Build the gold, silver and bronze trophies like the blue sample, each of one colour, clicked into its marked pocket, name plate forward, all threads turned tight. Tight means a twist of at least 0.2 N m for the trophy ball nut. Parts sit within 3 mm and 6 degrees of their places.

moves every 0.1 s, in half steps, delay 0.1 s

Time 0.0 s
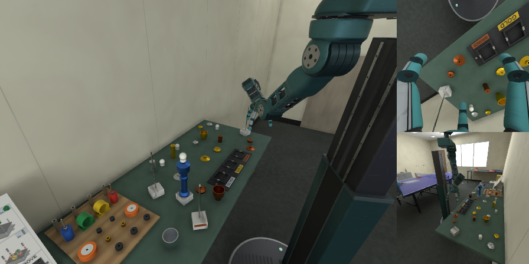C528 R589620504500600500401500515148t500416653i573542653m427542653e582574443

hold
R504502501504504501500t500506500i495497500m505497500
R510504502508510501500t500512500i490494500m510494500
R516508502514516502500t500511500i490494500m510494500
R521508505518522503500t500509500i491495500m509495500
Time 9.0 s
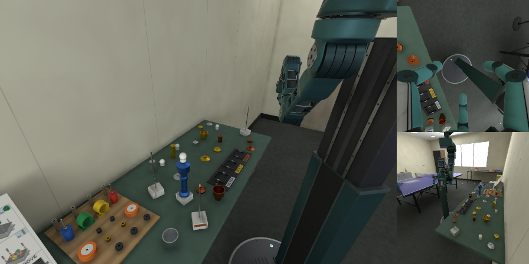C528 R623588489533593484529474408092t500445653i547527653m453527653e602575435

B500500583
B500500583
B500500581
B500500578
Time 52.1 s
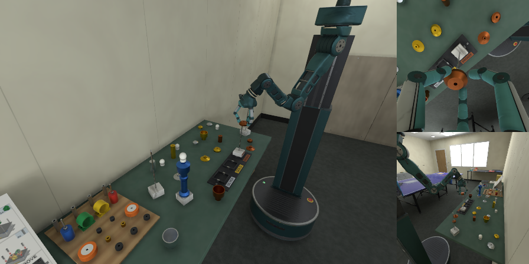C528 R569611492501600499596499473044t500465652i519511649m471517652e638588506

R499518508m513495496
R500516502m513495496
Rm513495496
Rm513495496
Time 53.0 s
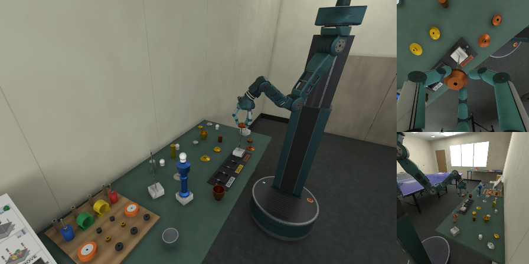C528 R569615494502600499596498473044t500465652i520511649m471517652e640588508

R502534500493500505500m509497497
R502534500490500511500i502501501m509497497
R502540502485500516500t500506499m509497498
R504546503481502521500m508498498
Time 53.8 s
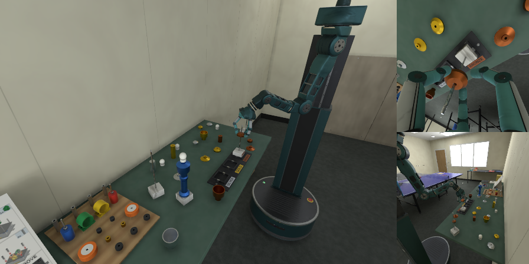C528 R569633495481596479595512471047t500465652i522513650m471517652e657595516

R500542500490502511500m508498497
R500546500495502505500m508498498
R500562500m508498498
R500574500m508498498
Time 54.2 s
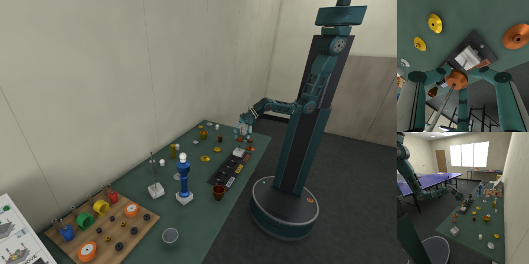C528 R569642494474593472594517469048t500465653i523514651m471517652e664597518

R500576500m508498498
R500566500m508498498
R500548500m508498498
R500530500m508498498
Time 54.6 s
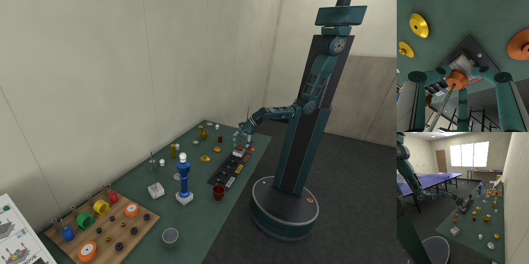C528 R569657495475593472594517469048t500465653i523514651m471517652e664597518

R500514500m508498498
Rm508498498
Rm508498498
Rm508498498
Rt500504499m505498499
Rt500501500m501500500
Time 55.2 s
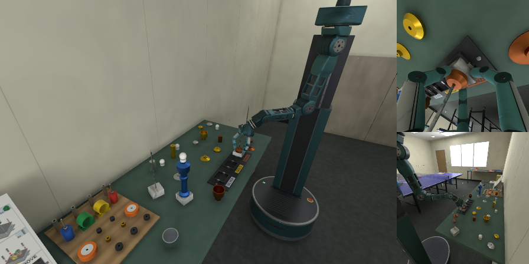C528 R569659494474593472594517469048t500465653i523514651m471517652e664597518

Rt500499500i501500500m499500500
Rt500498500i502501500m499501500
Rt500498500i503501500m499501500
Rt500497500i503502500m498501500
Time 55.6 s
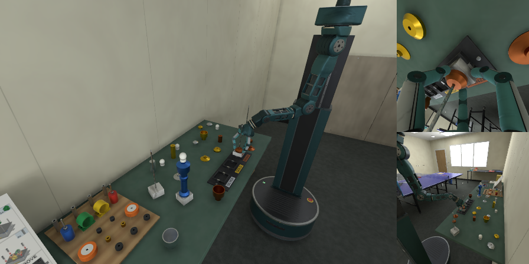C528 R569659495474593472594517469051t500463653i524514651m469518652e664597518

Rt500494500i509505501m495503500
Rt500496500i509505501
Ri508505501
hold
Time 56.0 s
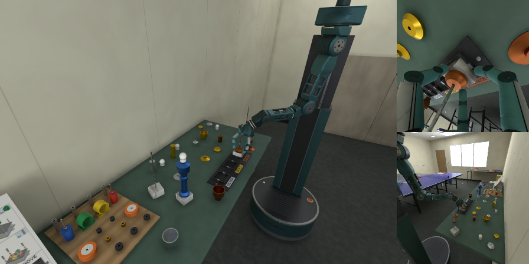C528 R569659495474593472594517469063t500458653i531518652m465520652e664597518

R503496505
R518488517
R530482529
R539478536
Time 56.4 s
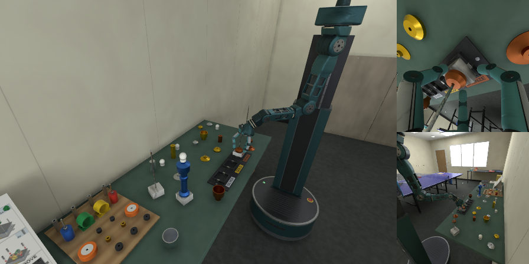C528 R570658496474593472594517469067t500458653i536521652m464521652e666597518

R535476538
R523478536500508502500
R505480535500516502500
R485480542500526502500
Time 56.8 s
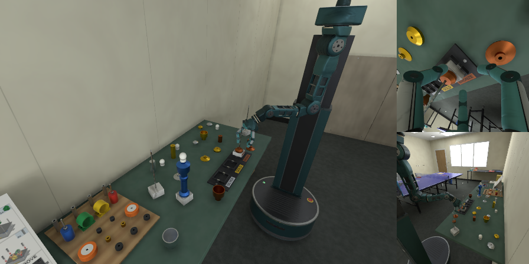C528 R577653504473592473593517467067t500458653i536521652m464521652e674598520

R466480551499532504500
R451486557499536504500
R440492560499538504500
R435496557499538506500
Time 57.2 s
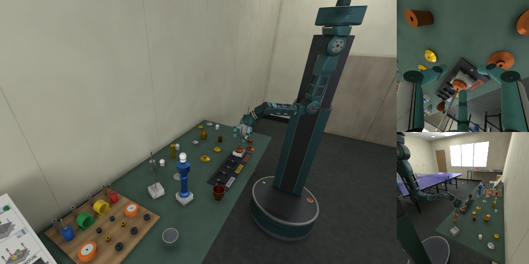C528 R571650514466591479583519448067t500458653i536521652m464521652e671597520

R433498556501538506500
R431498554501538506500
R433498552501538504500
R442500550499536504500
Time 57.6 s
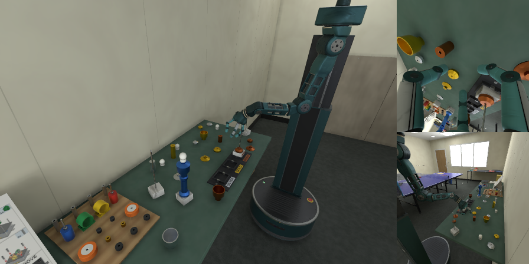C528 R556649526458590489565522427067t500458653i536521652m464521652e658596520

R449502543499532504500
R465504529501526504500
R479508515501518504500
R493518505
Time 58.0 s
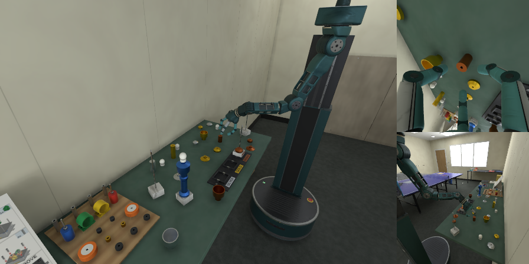C528 R546650535454589499546523414067t500458653i536521652m464521652e646592520

R498522502
R502516500
R500508500
hold
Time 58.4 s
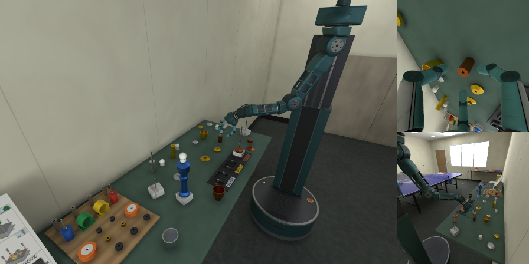C528 R545653536453588500543524413067t500458653i536521652m464521652e644591520

hold
hold
R500514500t500504500i497498501m503498501
R500528500t500505500
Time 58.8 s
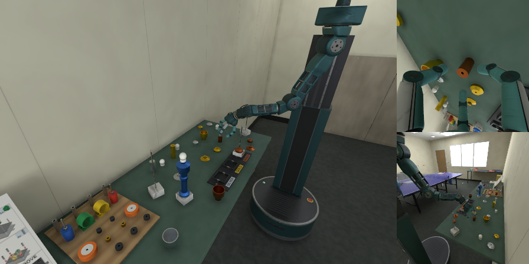C528 R545654536453588500543524413067t500458653i536521652m464521652e644591520

R500536500500502498500t500505500i496498500m504498500
R500536500t500505500i495497500m505497500
R500532500t500504499i495497499m505497499
R500526500t500509498i488493497m512493497
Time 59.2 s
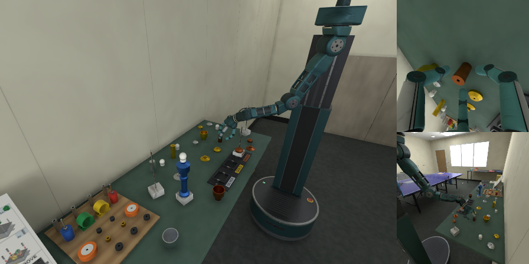C528 R545661536454589501543523413055t500464653i531518653m469518653e640589520

Rt500502499i498499499m503499499
Rt500499501i502501501m498501501
R500500500
hold
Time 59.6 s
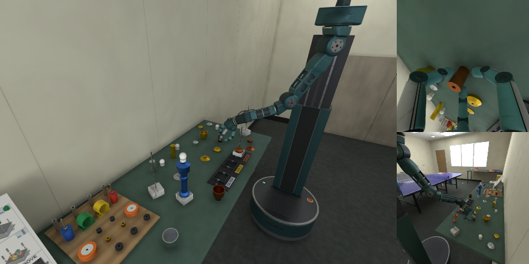C528 R545664536454589501543523413045t500468652i526515651m474515651e639589520

hold
Rt500503500i497498500m503498500
Rt500509500i492496500m508496500
Rt500512500i490494500m511494500
Rt500505498i494497498m506497498
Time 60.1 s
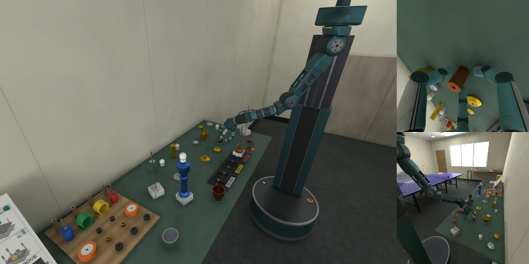C528 R545664536454589501543523413044t500470653i526515653m474515653e639589520

Rt500501500i498499500m501499500
Rt500502499i499499499m503498499
Rt500510497i491495496m511494496
Rt500516494i482490492m519489491
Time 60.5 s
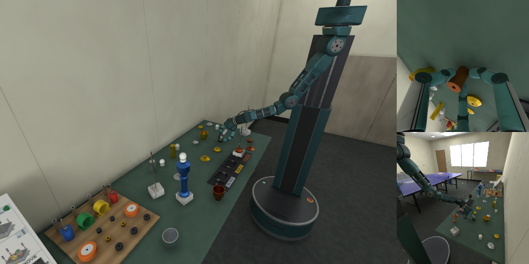C528 R545664536454589501543523413033t500474653i520512652m478513653e639589520

Rt500519492i480489490m522487488
Ri487493493
R500496500t500518492i492495495m522487488
R501484496t500513495i499499499m516490492
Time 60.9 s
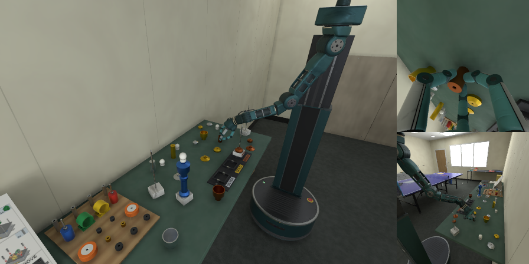C528 R545664536454589501543523413021t500477652i508505647m480512652e639589520

R501468492m516490492
R507452481502502502500m516490492
R513438468m516490492
R520426452502502502500
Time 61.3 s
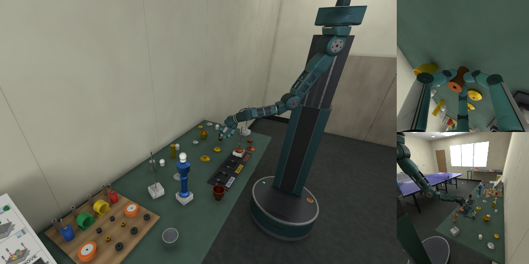C528 R545658535453588502542524412022t500477652i509505647m480512652e642591519

R522416447t500515494i496497498m518488491
R523412443502500500500t500517492i494496496m520487489
R523412443502500500500t500518491i492495495m522486487
R525414443m521486487
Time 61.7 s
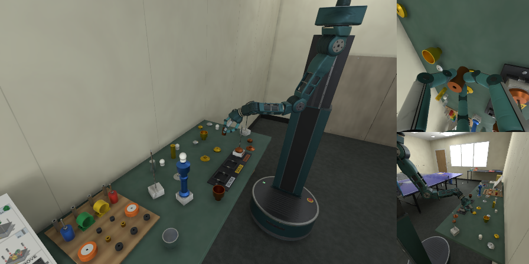C528 R549641524452588503541526412021t500477652i509505647m480512652e650593516

R527414443m521485488
R527414443m521485488
R527414443500498500500m521485488
R527414441m521485488
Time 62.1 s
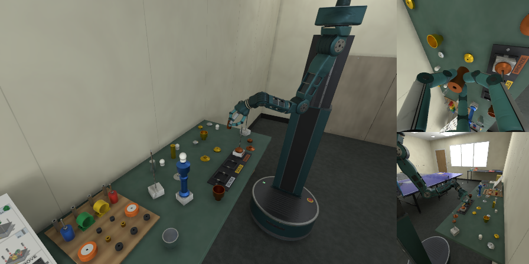C528 R555623512452588504541526412021t500478652i508505647m480512652e651594513

R528418440498498500500m521485488
R530428438m521485488
R532440438498500500500m521485488
R533466446496498497500m520485488
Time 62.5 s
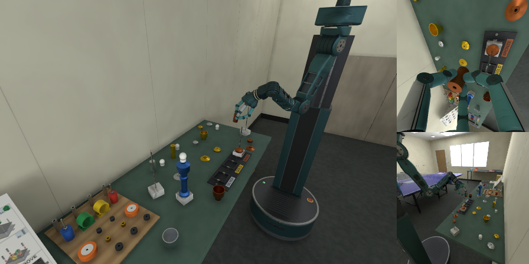C528 R561606500451587502542526413021t500478652i508505647m480512652e649592507

R529492458m520484488
R518510476t499515494i495497498m517486491
R508516489500500498500t499512495i498499500m514488493
R500514498m514487492
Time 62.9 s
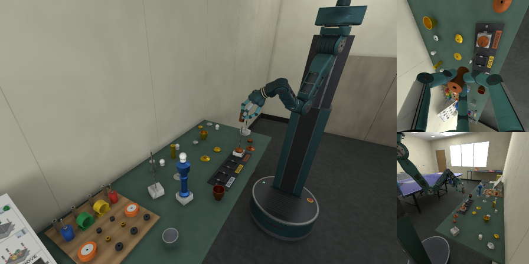C528 R567603490452588501543524413021t500477652i508505647m480512652e650592504

R498508500i498499499m515487492
Rm515487492
Rm515487492
Rm515487492
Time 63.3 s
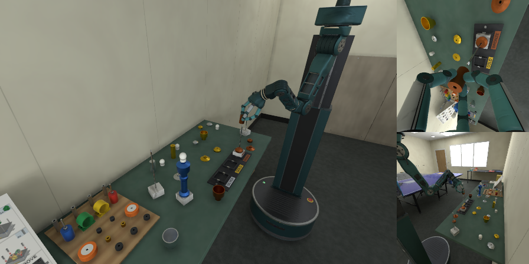C528 R567605490453588501543524413021t500477652i509505648m479512652e650592504

Rm515486492
R500500500i498499499m515486492
Rm515486492
R502502500m515486492
R506506503499500496500t499513494m515486491
R509512507499500492500t499513494i499500499m515486491
R507516509501500492500t499513494m515486491
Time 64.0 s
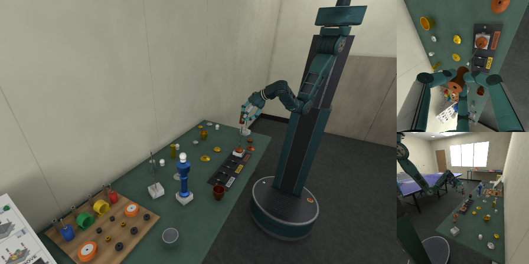C528 R568605490454589501543523413021t500477652i509505648m479512652e650592504

R503518505t499513494m515486491
R502516502500500498500t499513494m515486491
R500514500t499514494m515486491
R500510500t499514494m514486491
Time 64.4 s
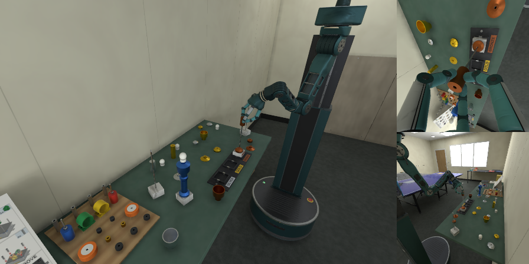C528 R569609491457590501544522413021t500477652i509505648m480512652e651592505

Rt499514494m514486491
Rt499514494m514486491
Rt499514494m514485491
R500502500t499514494m514485491
R500516500t499514494m514485491
